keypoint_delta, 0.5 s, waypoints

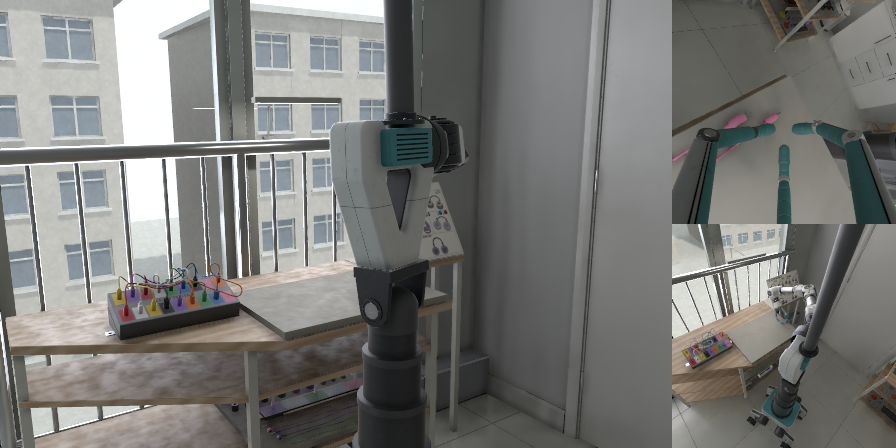R 192 455 1673, 38 72 -58, -52 -36 -78, 26, tips 0 -20 199, 17 10 200, -17 10 199. Base. Camera 533, 0 18 98, 100 1 0

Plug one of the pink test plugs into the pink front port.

R519522507501497498500497498t500500500i500500500m500500500 B500500500
